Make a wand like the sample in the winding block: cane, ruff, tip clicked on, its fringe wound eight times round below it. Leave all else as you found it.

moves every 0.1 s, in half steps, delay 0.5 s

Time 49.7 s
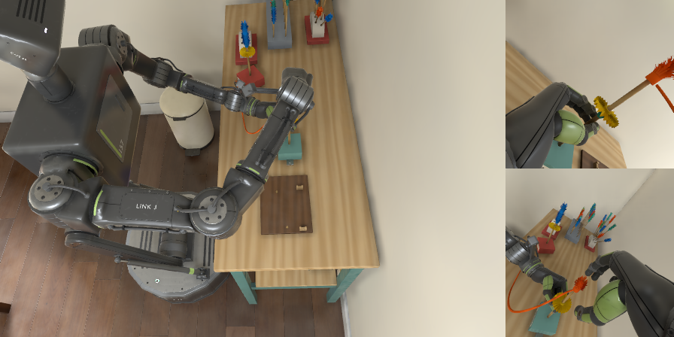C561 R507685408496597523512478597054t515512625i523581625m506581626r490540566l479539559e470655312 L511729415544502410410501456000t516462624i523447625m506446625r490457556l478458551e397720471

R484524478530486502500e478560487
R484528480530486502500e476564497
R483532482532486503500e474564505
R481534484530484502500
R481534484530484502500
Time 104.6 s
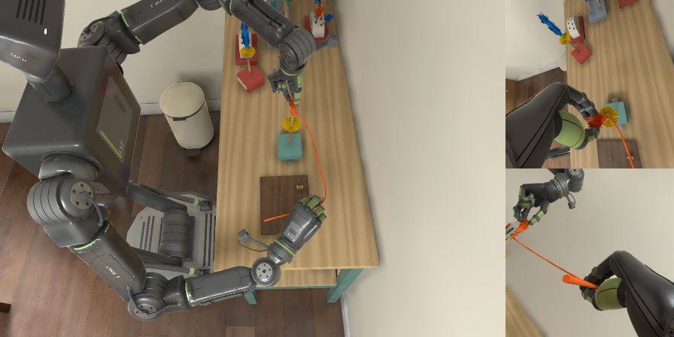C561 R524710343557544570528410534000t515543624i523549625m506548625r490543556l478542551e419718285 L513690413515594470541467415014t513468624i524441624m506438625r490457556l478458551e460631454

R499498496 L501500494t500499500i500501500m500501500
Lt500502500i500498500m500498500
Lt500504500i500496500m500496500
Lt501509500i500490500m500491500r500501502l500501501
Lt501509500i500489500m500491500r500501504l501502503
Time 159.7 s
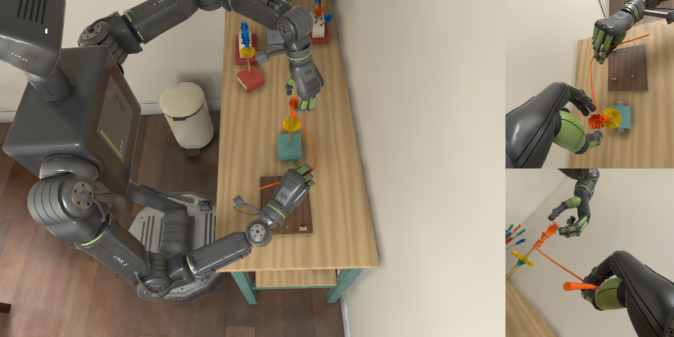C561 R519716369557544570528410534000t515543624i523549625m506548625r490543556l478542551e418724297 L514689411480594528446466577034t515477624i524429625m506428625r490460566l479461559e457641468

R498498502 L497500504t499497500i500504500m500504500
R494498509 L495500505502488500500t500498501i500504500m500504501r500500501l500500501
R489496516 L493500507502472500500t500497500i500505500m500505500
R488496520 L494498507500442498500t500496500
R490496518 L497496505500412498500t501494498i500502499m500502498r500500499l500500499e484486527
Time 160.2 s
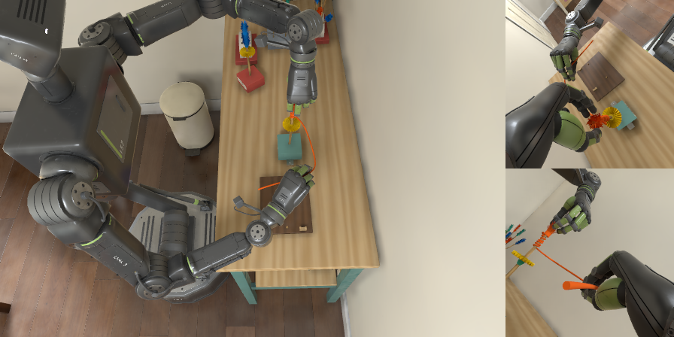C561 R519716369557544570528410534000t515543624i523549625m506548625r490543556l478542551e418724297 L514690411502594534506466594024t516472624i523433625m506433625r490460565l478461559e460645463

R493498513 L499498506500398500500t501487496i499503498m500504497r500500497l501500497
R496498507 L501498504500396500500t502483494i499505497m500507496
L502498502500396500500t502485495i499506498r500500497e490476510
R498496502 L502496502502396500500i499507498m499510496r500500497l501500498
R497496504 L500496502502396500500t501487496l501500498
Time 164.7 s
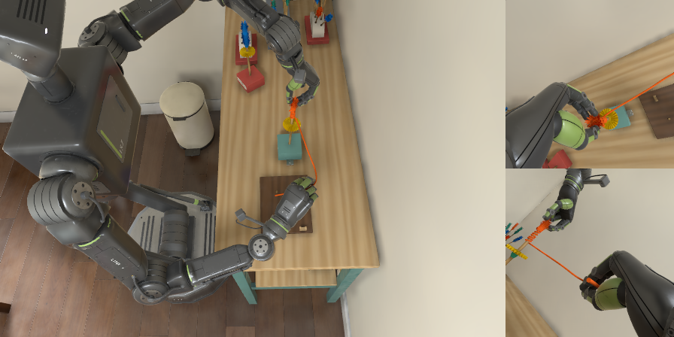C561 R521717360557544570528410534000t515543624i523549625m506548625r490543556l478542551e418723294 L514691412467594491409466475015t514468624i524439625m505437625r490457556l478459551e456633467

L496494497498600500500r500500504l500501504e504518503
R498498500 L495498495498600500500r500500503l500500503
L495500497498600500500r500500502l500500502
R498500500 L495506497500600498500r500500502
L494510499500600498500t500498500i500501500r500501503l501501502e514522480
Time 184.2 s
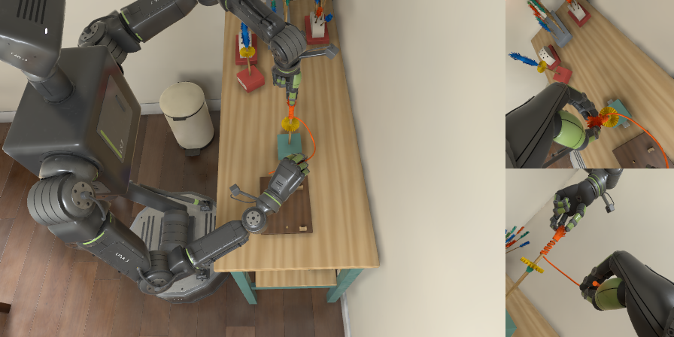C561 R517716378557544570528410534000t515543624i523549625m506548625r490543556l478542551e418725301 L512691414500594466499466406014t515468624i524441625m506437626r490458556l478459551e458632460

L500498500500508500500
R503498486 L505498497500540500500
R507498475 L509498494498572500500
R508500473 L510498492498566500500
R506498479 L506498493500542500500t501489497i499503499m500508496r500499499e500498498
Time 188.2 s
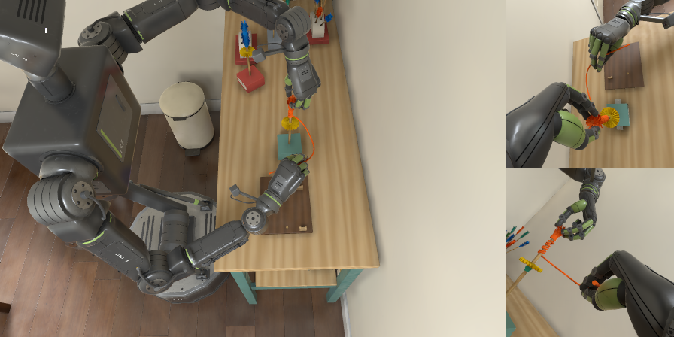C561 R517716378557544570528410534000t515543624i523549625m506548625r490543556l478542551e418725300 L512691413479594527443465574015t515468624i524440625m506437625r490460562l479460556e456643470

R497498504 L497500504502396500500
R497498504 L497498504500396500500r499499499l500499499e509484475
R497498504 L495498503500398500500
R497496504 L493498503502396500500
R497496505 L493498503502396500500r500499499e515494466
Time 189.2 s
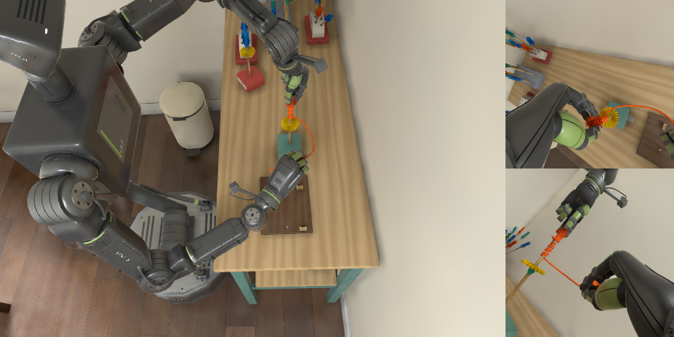C561 R516715380557544570528410534000t515543624i523549625m506548625r490543556l478542551e418725301 L512691414484594471454466418014t515468624i523440625m506437625r490458557l478458551e457632464

L496498499500480500500
hold
R498496500
hold
hold
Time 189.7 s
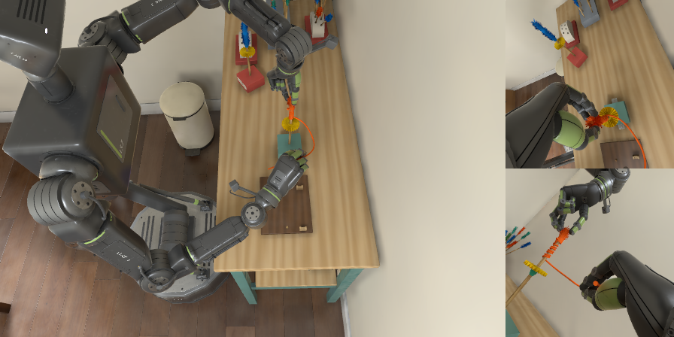C561 R516715381557544570528410534000t515543624i523549625m506548625r490543556l478542551e419725301 L512691413514594469537466414014t515468624i523440625m506438624r490458556l478458551e460632457

hold
hold
hold
hold
hold
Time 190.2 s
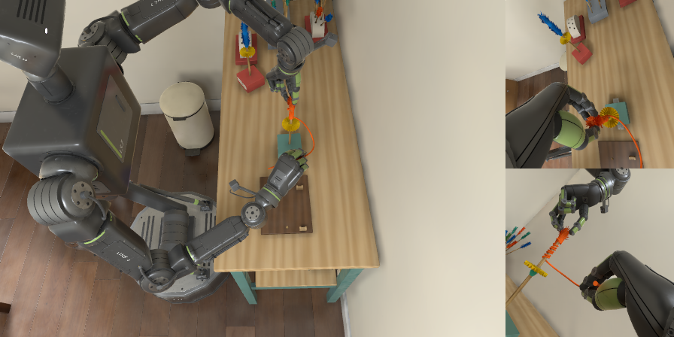C561 R516715381557544570528410534000t515543624i523549625m506548625r490543556l478542551e419725301 L512690414515594470540466415014t515468624i523440625m505438624r490458556l478458551e460631456

hold
hold
hold
hold
hold
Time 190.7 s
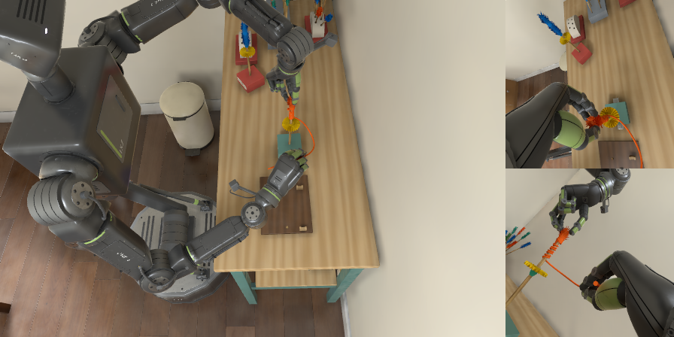C561 R516715381557544570528410534000t515543624i523549625m506548625r490543556l478542551e419725301 L512690413514594470540466415014t515468624i523440625m505438624r490458556l478458551e460631456

hold
hold
hold
hold
hold
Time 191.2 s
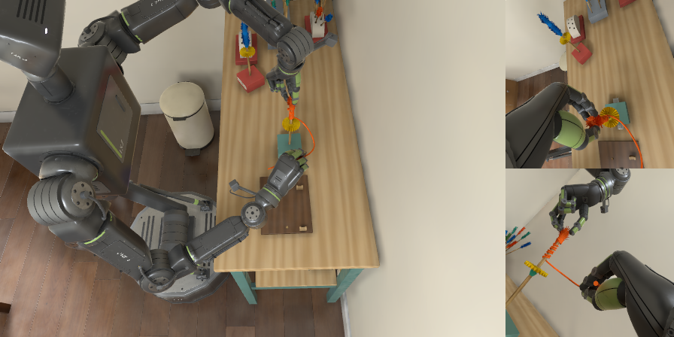C561 R516715381557544570528410534000t515543624i523549625m506548625r490543556l478542551e419725301 L512690413514594470540466415014t515468624i523440625m505438624r490458556l478458551e460631456

hold
hold
hold
hold
hold
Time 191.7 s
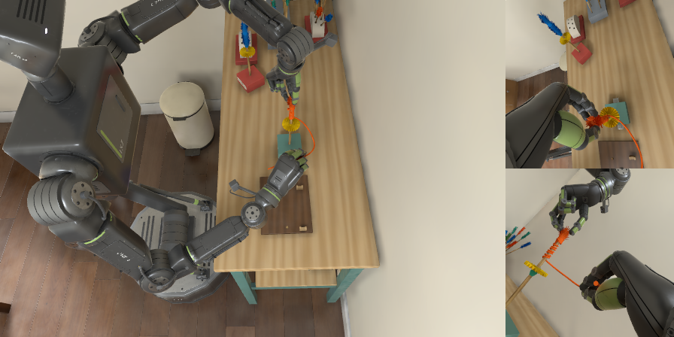C561 R516715381557544570528410534000t515543624i523549625m506548625r490543556l478542551e419725301 L512690413514594470540466415014t515468624i523440625m505438624r490458556l478458551e460631456

R503498486 L505500497498534500500t500485495m501505498r500499500
R508500473 L510500492498566500500
R508500469 L510500492500558500500
R505498476 L507500493500536500500t500489497i499506499m500504499
R503498486 L504498493498518500500t500496499i500502499m500502499
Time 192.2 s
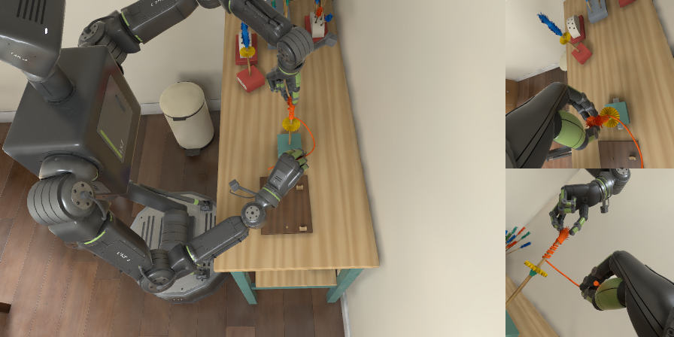C561 R516715381557544570528410534000t515543624i523549625m506548625r490543556l478542551e419725301 L512690413514594470540466415014t515468624i523440625m505438624r490458556l478458551e460631456

Lt500501500i500499500m500499500
L499496496498502498500t500504500i500497500m500497500
L498494500500508498500t500505500i500495500m500495500
L500488500500544500500t500509500i500489500m500491501r500502504l501502502e492490511
L502484500498584500500t500506500i500491500m500494501r500501504l500502505e490490520
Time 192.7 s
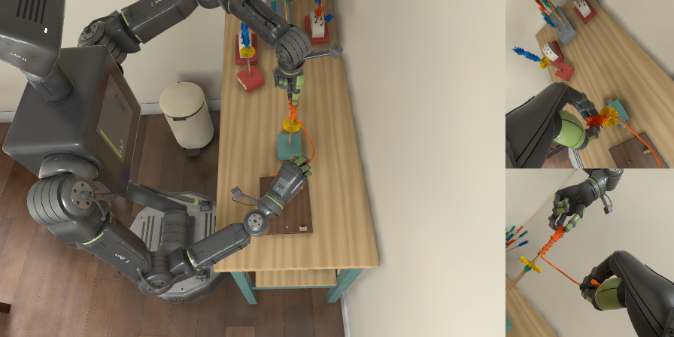C561 R518715375557544570528410534000t515543624i523549625m506548625r490543556l478542551e419724300 L514690412501594467504467406014t515468624i524440625m506437624r490457556l478458551e460631456

L502488498498602500500i500495500r500502507l500501504e488498528
L502494498498606500500i500499500l500501503e490506529
L501498496498606500500r500501505l500500502
L501498494498606500500r500500502
L499498494500606500500r500500502l500500502e494516521
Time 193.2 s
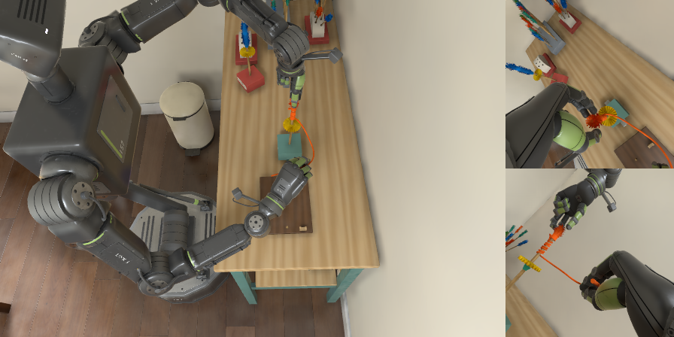C561 R518716375557544570528410534000t515543624i523549625m506548625r490543556l478542551e419724300 L514689411495594466489466407025t515474624i524434625m506432624r490457557l478459551e459630457

L497498495500606498500
L497498495498606500500l501500502
L497498495498606500500e503522507
L495498495500606500500
L493498494500606500500
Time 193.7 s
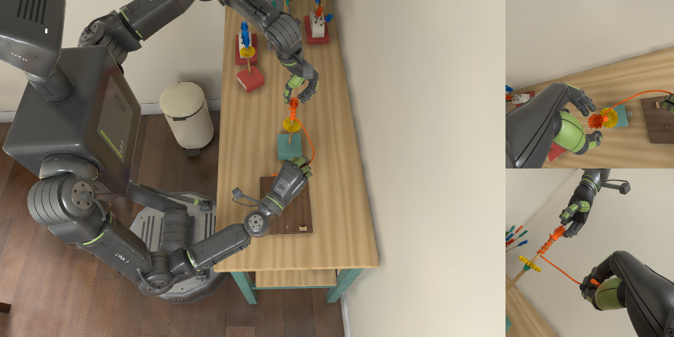C561 R518716375557544570528410534000t515543624i523549625m506548625r490543556l478542551e419724300 L514688411469594485416465459033t515477624i524429625m506429625r490460565l478460557e456632466

L493506494498606500500
L493512496498606500500t500497500i500503500m500503500e514528482
L492508498500606500500i500502500m500502500e513518476
L494500501498600498500i500504500m500504500e516514473
L494500501498562500500t500491500i500504500m500505500
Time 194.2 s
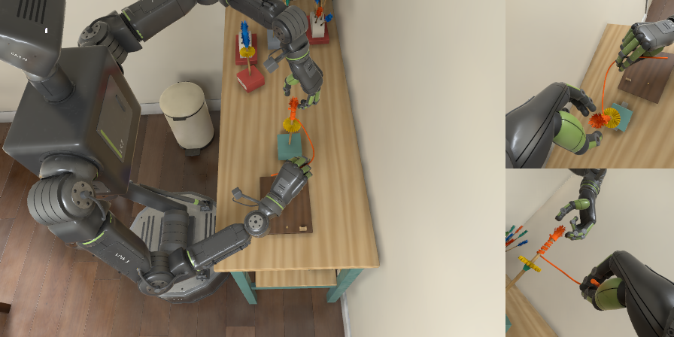C561 R518716375557544570528410534000t515543624i523549625m506548625r490543556l478542551e419724300 L514688411471594518420465549033t515477624i524429625m506429625r490460566l479460559e456638469

L494500501500522500500t500492501i500504500
Lt500497500i500505500m500505500
R496498501 L497500504500498500500t500497500i500505500m500505500
R492498509 L495500505500488500500i500505500
R490498518 L493500507502472500500t501493498i499501499m500501499
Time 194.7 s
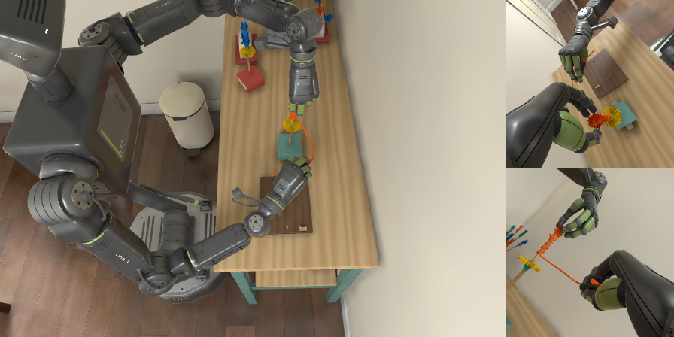C561 R518716375557544570528410534000t515543624i523549625m506548625r490543556l478542551e419724300 L514690411501594534502466594027t515474624i524432625m506432625r490460566l479460559e459644464

R490498520 L492498509502440500500t502486496i499502499m500503498r500500497l500500498
R492498519 L496498507500412498500t502481494i499505498m500506497e481484531
R493498513 L501500504500400498500t502484495m500508497r500500497l501500497e483478525
R496496507 L502500502500396500500i499508497m500509496r500500497
R497498504 L502500502502396500500m500510496r500500497l501499498
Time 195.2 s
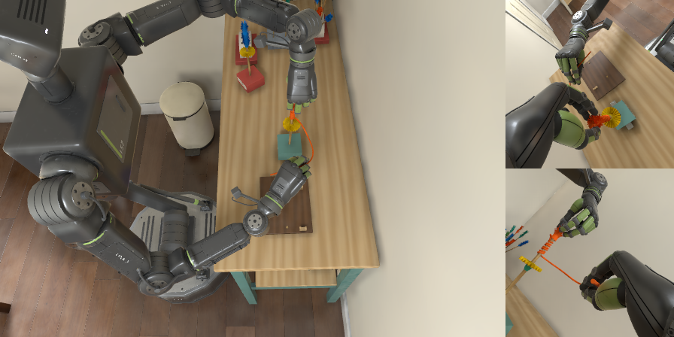C561 R517716376557544570528410534000t515543624i523549625m506548625r490543556l478542551e418724300 L513691412500594534500466594017t515470625i524438626m506438626r490460566l479460559e459645464

R498498502 L501498504502396500500r500500497l500500498
R497498504 L499498504500396500500i498507498r500500497l500500498e496476497
R497498505 L499500504500396500500
R497496505 L497500504500396500500t501486495r500499497l500499498
L495498503500396500500e509482477
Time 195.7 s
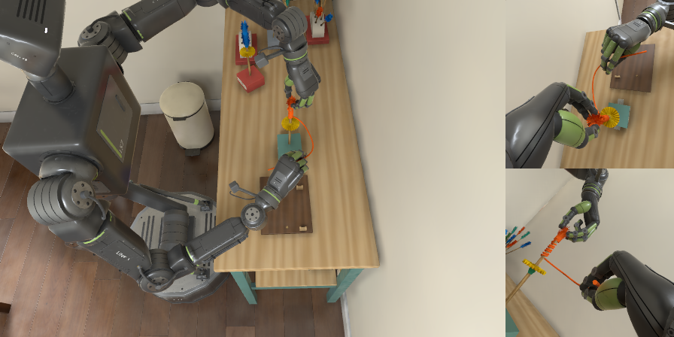C561 R516716380557544570528410534000t515543624i523549625m506548625r490543556l478542551e418725301 L512691413477594525435466568014t515466624i524437625m506436625r490460562l479460556e455640471

R497496504 L495500503502396500500
R497498504 L495500503502396500500r499499499l500499499e513484468
R497498504 L493500503500396502500
R499498504 L492500500500398502500
R497498504 L492500500500398500500i499506498r500499499l500500499e515498466
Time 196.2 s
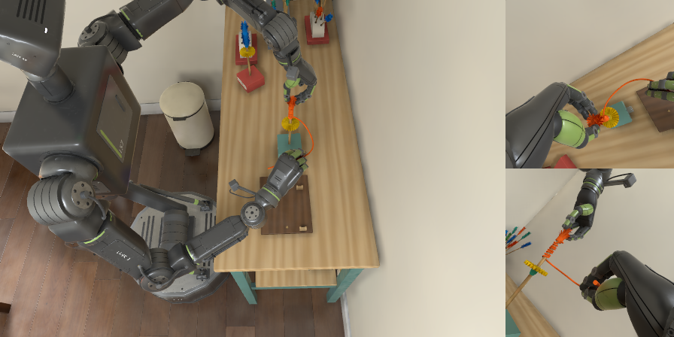C561 R516716382557544570528410534000t515543624i523549625m506548625r490543556l478542551e418725302 L512691414467594490409466475014t515466624i524437625m506436625r491459558l479460553e454635470

R497498504 L492500500500396500500e515500466
R497498504 L492500498500396500500e515502466
R497496504 L493500496500404500500e512504472
L496500497500440500500
hold
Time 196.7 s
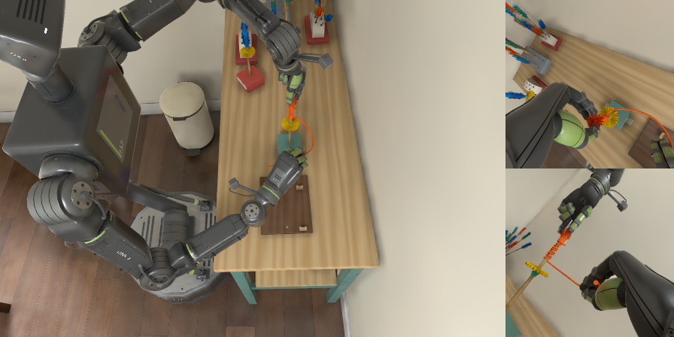C561 R516715383557544570528410534000t515543624i523549625m506548625r490543556l478542551e419725303 L512690414489594468471466411014t515466624i523438625m506437625r490458557l478458552e457631463

R498498502 L498500500498496502500
hold
hold
R503498486 L505500495498548500500
R508498473 L512500492498590500500
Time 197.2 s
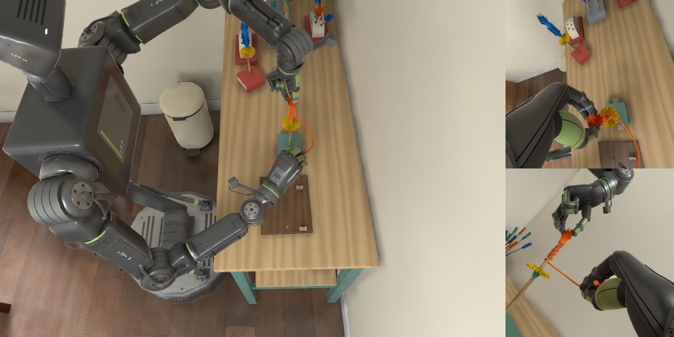C561 R516715384557544570528410534000t515543624i523549625m506548625r490543556l478542551e419725303 L512690414515594470539466414014t515466624i524438625m506437625r490458556l478458551e460631456

R508498471 L510500490498580500500
R506500479 L508500491498552498500t500489497i499504499m500507497
R504500489 L506498493498526498500t499496499i500502500m500502499
Lt499501500i500499500m500499500
R498496500 L500496498498504500500t499503500i500497500m500496500
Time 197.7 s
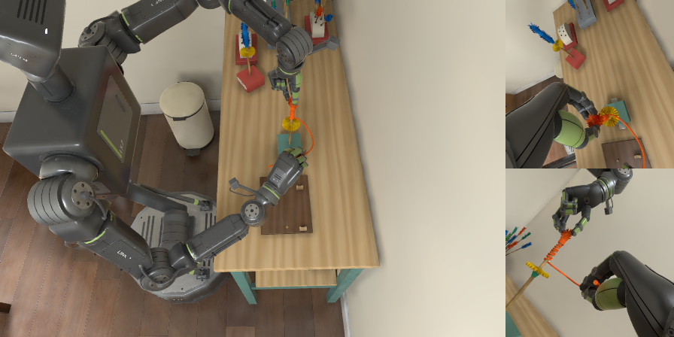C561 R516715382557544570528410534000t515543624i523549625m506548625r490543556l478542551e419725303 L513690413507594467521466408014t515466624i524438625m506437625r490458556l478458551e460632456

L500492498498510500500t500505500i500495500m500494500e498492500
L500488498498544500500t500509500i500491500m500492500r500500503l500501504e494490509
L501484496498582500500i500495500m501495500r500501504l500501503e489494522
L500488498498598500500i500497500r500502507l501502506e490502527
R498498502e505496497 L501494496498600498500r500501504l500500503e490508529
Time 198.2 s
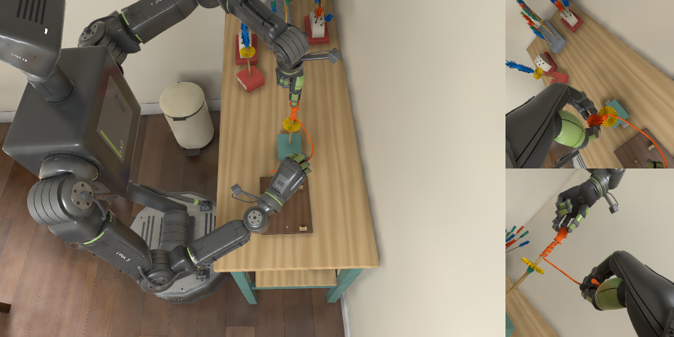C561 R518716378557544570528410534000t515543624i523549625m506548625r490543556l478542551e419725301 L514690412496594467491466406015t516467624i524437625m506437625r490458556l478458551e459632458

R498500500 L501498496500602498500r500500504l500500503
L501498496500602500500r500500502l500500502
L499498494498602500500r500500502e494514519
R498498500 L499498496498600500500r500500502
L497498495500600500500r500500502l501500501
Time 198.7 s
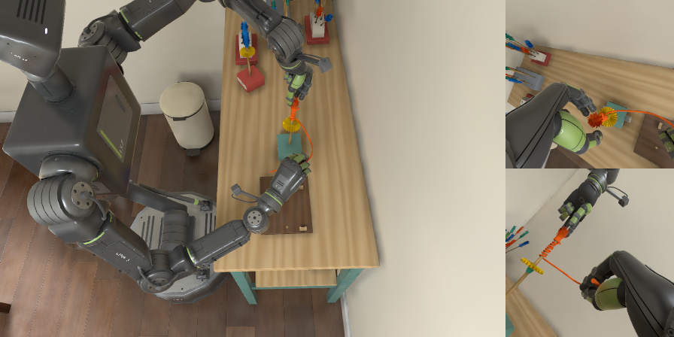C561 R517716378557544570528410534000t515543624i523549625m506548625r490543556l478542551e419725301 L514688412477594474438465429033t515477624i524429625m507429625r490459561l478460556e457630462

R498498500 L495498495500602500500r500501501
L495498495498602500500
R498500500 L495498495498602500500l500501501e507520493
L493506496500602500500
L493512496500602498500t500497500i500503500m500503500
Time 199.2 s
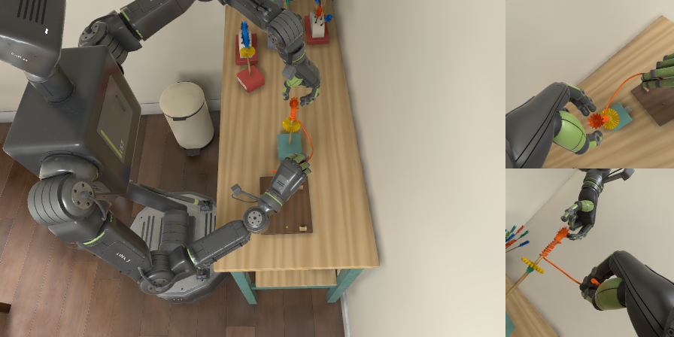C561 R518716378557544570528410534000t515543624i523549625m506548625r490543556l478542551e419724300 L514688412466594504407465510033t515477624i524429625m507429625r490459565l478460558e455634468

L492508498498602500500t500496500i500501500m500502500
L492500498498594500500i500503500m500504500e513512474
L494500501500558500500t500492500i500509500m500505500
Lt500497500
L495500503500504500500t500497500i500504500m500505500
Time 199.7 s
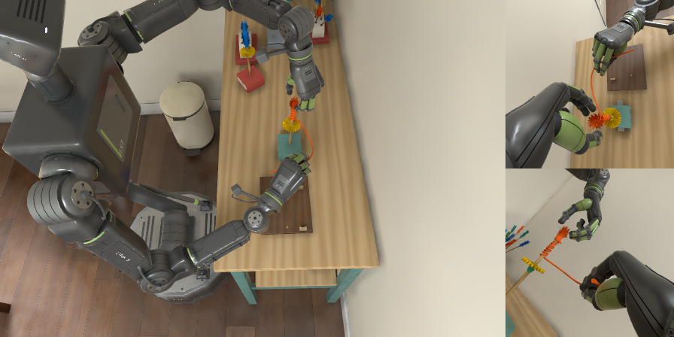C561 R518716378557544570528410534000t515543624i523549625m506548625r490543556l478542551e419724301 L514689411481594529448465578033t515477624i524429625m507429625r490460566l479461560e457641467

R498498502 L495500503500498500500t500502500m500505500
R494498509 L495500505500488500500t500498500i500501500m499500500
R490498516 L493498507500472500500t500493498i499504499m499501499r500499498l501499498
R488496518 L494498507500440498500t501492498r500500497
R490496518 L497498505502412498500t501493498i499504499m500503499l501500497e485484525
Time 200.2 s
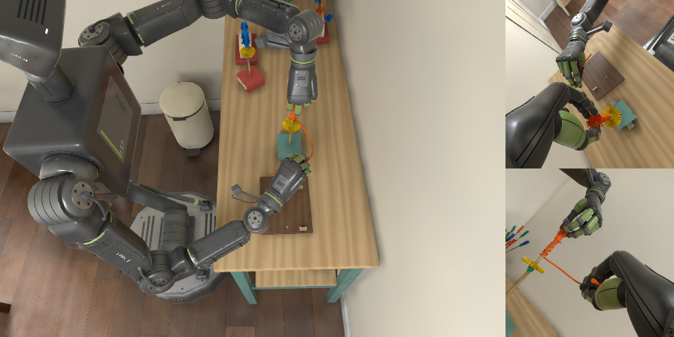C561 R518716378557544570528410534000t515543624i523549625m506548625r490543556l478542551e419725301 L514690411502594534506466594019t515470624i524437625m507435625r490460566l478461560e460644463

R493498513 L499498504502400500500t501492499i499505499m500504499r500500497l501500497
R497498505 L501498504500396500500t501491498i499506499m500505499r500500497
R499498504 L502498502500396500500t501489497i499507498m500505498r500500497l500500498
R499498504 L502498502500396500500t502487496i499507498m500506497r500500497l500500498e493474503
R497498504 L499498504502396500500t502489497i499506498l500500498
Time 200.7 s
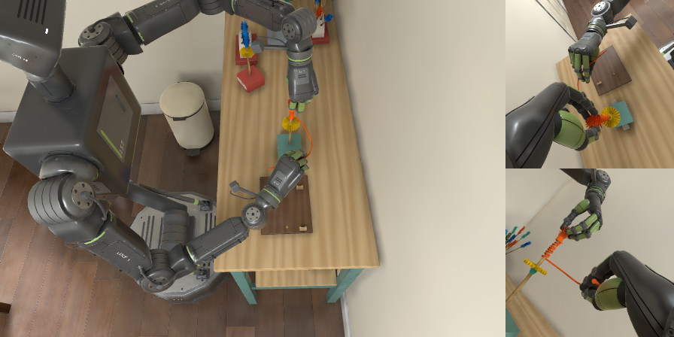C561 R516716381557544570528410534000t515543624i523549625m506548625r490543556l478542551e418725302 L513691413494594534483466592017t515469624i524438625m506437625r490460564l479461558e458644467

L499498504502396500500t502488496i499507498r500499497l500499498
R497496504 L497498504500398500500t501490497i499506498l500499498
R497496504 L497498504500396500500m500505498e506478479
R497498504 L495498503502396500500t501491497r499499499l500499499
R497498504 L495498503502396500500t501490497l500499499
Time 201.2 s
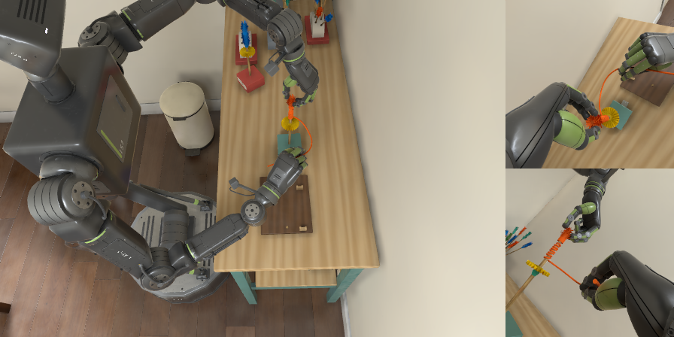C561 R516716383557544570528410534000t515543624i523549625m506548625r490543556l478542551e419725303 L512691413467594511411466529015t515468624i524439625m506437625r490460560l479461554e454639471

R497498504 L493498503502396500500t502488497m500506498r499499499
R497498504 L494498501502396500500t502487496i499507498r500499499e513492466
R497498504 L494498501500396500500t502485496m500507497r500498499
R497496504 L494498501500396500500
R497496504 L492498498500398500500t501491498i499505499m500505498e512502472
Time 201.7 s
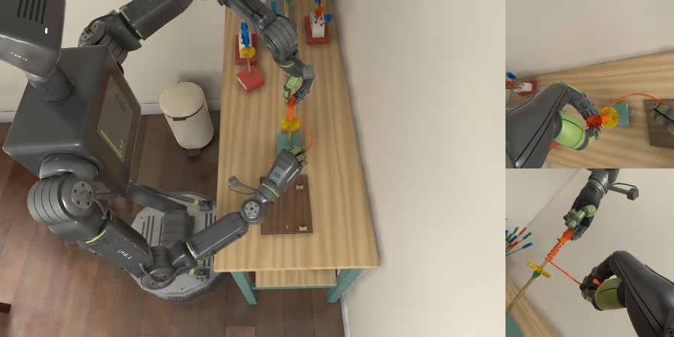C561 R515716385557544570528410534000t515543624i523549625m506548625r490543556l478542551e419725303 L512691414473594479426466442016t515469624i524439625m506437625r490459557l478459552e455633467

R497498504 L492498498502404500500i499505498e510494469
L494498499502440500500t501490497i499506498m500506497e504492480
L498498500500480500500t502491497i499505498
hold
Lm500505498
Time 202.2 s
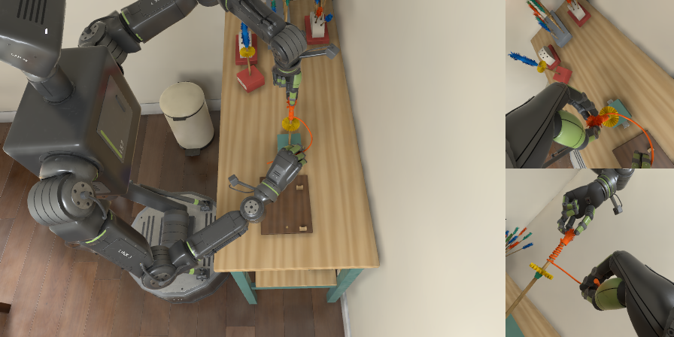C561 R515716386557544570528410534000t515543624i523549625m506548625r490543556l478542551e419725304 L512691413503594466508466406015t515468624i524439625m506437625r490457556l478459551e459632460

hold
L498498500500508500500
R499498494 L500498498500542500500
R500498490 L505498497498580500500
R502498488 L507498497498598500500e492498521
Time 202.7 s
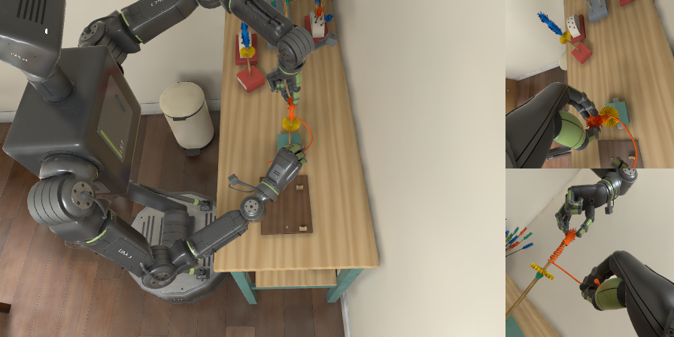C561 R515716386557544570528410534000t515543624i523549625m506548625r490543556l478542551e419725304 L512691413514594469541466415015t516469624i524440625m506437625r490457556l478459551e460631456

R502498488 L507498495498600500500
R503498486 L507498493498600500500t500490498
R503500486 L506498493498602500500e491506523
R503498486 L506498493498602498500t500490497e491504523
R502496488 L504498491500594498500t500493498i499504499m500504498
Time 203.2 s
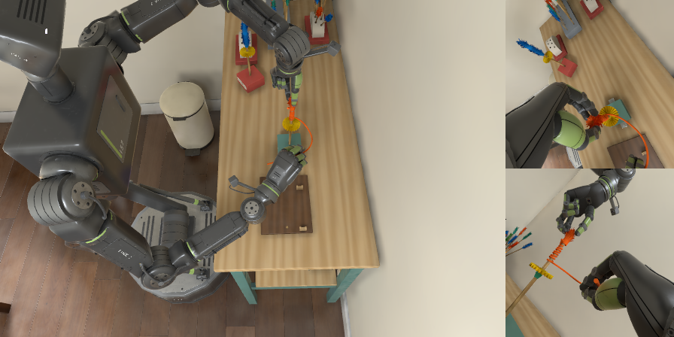C561 R516716385557544570528410534000t515543624i523549625m506548625r490543556l478542551e419725304 L513691413501594466503466406015t516469624i524439625m506437625r490457556l478459551e459631458

L501496494500558500500t500498499i500501499m500501499
R498500498 Lt500502500i500499500m500499500
L498494500t500504500i500497500m500497500
L496492499500506500500t500505500i500495500m500495500
L496488497500538500500t500507500i500491500m500493500r500502503l500501501
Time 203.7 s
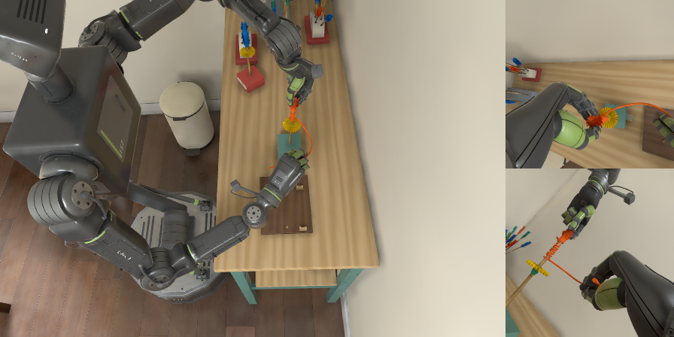C561 R517716381557544570528410534000t515543624i523549625m506548625r490543556l478542551e419725303 L514691412473594479425466443015t516468624i524439625m506437625r490457556l478459551e457631464

L499486496498572500500l501502505
L499490496498588500500r500502507l500501504e495510513
L497496495498592500500r500500505l500501503
L497496495500594500500i499499500r500500503l500500502
L497498495500594500500r500500502
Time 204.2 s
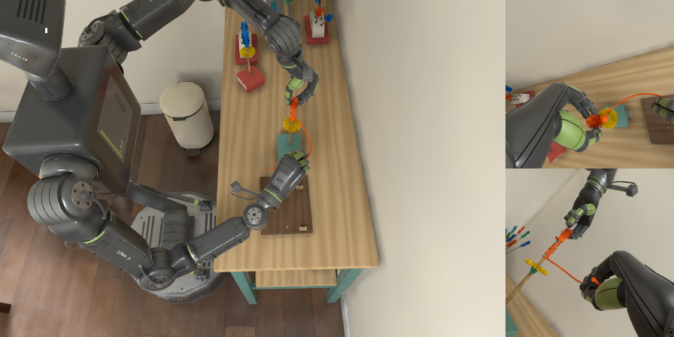C561 R517716381557544570528410534000t515543624i523549625m506548625r490543556l478542551e419725303 L514690412468594487414466462023t515473624i524436625m506433625r490457556l478459551e456632465

L495498495498592500500r500500502l501500502
L493500496498592500500r500500502e510518490
L493506496500592500500r500500502l500500502e511518484
L493512496500592498500t500498500i500503500m501503500r500501502l500500502e514522480
L492508498498594500500t500497500i500501500m500501500r500501501e515518477
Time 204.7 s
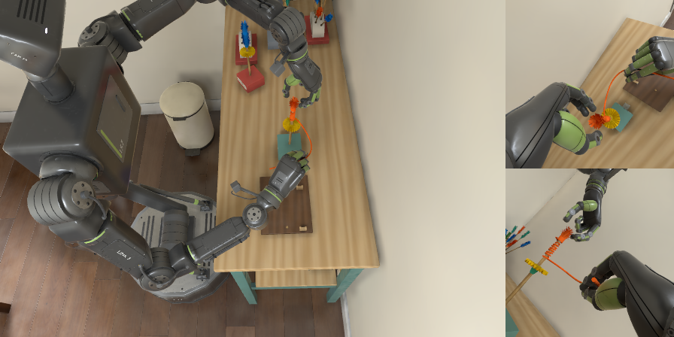C561 R517716381557544570528410534000t515543624i523549625m506548625r490543556l478542551e419725303 L514688411468594514415465539033t515477624i524429625m506429625r490459563l478460556e455636469

L494500501498588500500i500503500m500504500
L496498501498554500500t500491500i500509500m500504500
L494500501500518500500
L496500501t500497500i500504500m500504500
Lt500503500i500499500m500504500
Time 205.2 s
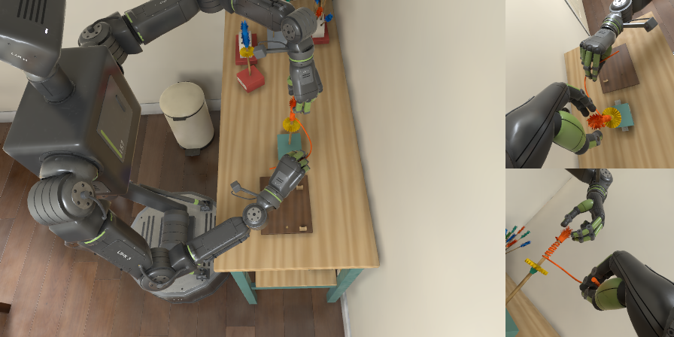C561 R517716381557544570528410534000t515543624i523549625m506548625r490543556l478542551e419725302 L514690411491594533475465590031t515476624i523430625m506430625r490460566l478461559e458642466

R495498505 L495500505500488500500m500504500
R492498511 L493500507500472500500t500498500i500502500m500500499
R491498514 L493498507502440498500t500492498i500504499m500501499r500500498l501500499
R491496513 L496496507502412498500t501490498i499505499r500500497l501500497
R494496509 L499498506500398500500i499504499m500504499e485480523
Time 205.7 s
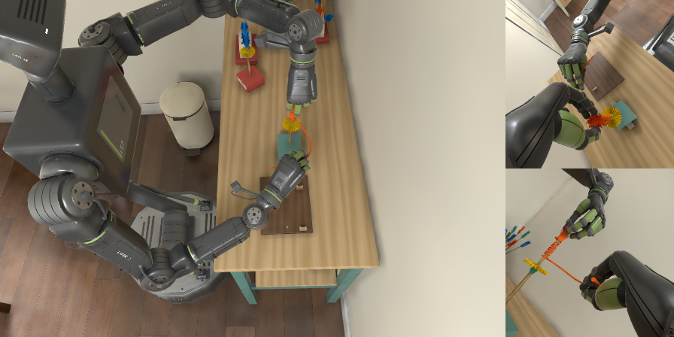C561 R517716381557544570528410534000t515543624i523549625m506548625r490543556l478542551e419725302 L514690412502594534506466594019t515470624i524437625m506436625r490460566l478461559e460644463

R497498505 L502498502500396500500t501492498i499504499m500506498r500500497
R497498504 L502498502500396500500t500491498m500507498r500500497l500500498
R498498502 L502498502500396500500t500489497i500505498m500508497l500500498e493476503
R497496504 L500498502502396500500t501488497r500500497l500500498
R497496505 L497498504502396500500t501487496i499505499m499509497l500499498
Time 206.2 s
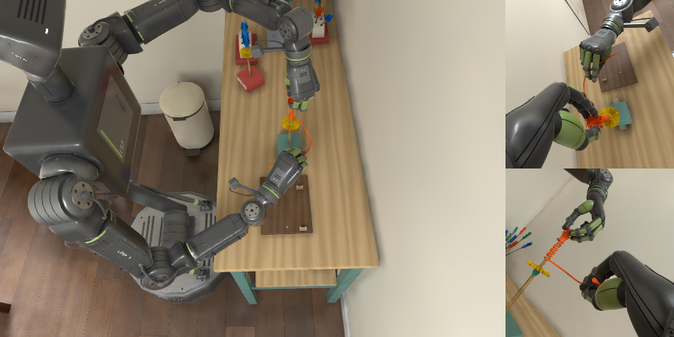C561 R516716384557544570528410534000t515543624i523549625m506548625r490543556l478542551e418725303 L512691413485594531458466584016t515469624i523439625m506436625r490460564l479460557e457643469

R497496505 L497498504500396500500t501485495i499504499m499509496r500499498l501499498e503480484
R497498505 L497498504500396500500
R497498504 L497498504502396500500i499505499m500510496r500499498l500499498
R497496504 L495498503502396500500e512486470
R497498504 L493498503500396500500
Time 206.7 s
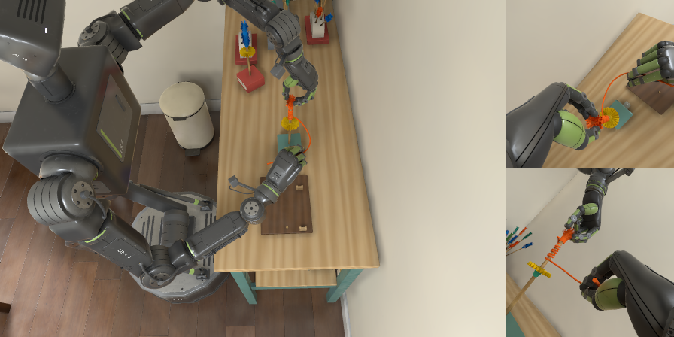C561 R515716385557544570528410534000t515543624i523549625m506548625r490543556l478542551e418725304 L512691413467594508408466521015t515468624i524441624m507436625r490460560l479460555e454636471

R497498505 L494498501500398500500r499499499
R497498505 L494500501500398502500t502488497i500504499m499509497e515496464
R497496505 L492500500500396502500t502486496i500505498m499510496
R497496504 L492500498502396500500t502485496r500499499
R497498504 L493500496502404500500
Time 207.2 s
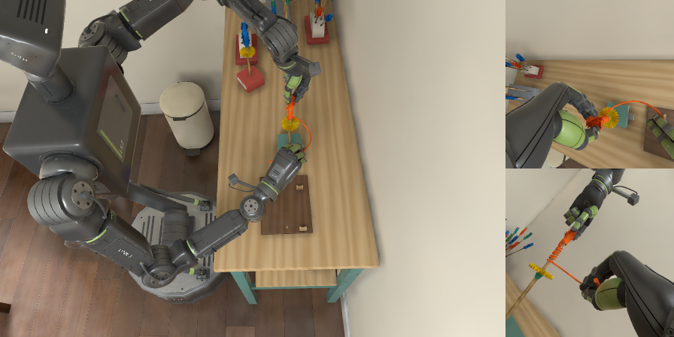C561 R515716386557544570528410534000t515543624i523549625m506548625r490543556l478542551e419726305 L512690414478594474439466428014t515468624i523441625m506437625r490459557l478459552e456632466

R498498502 L494500499500440500500t502485495i499503499r500499499
hold
hold
L500500500
hold
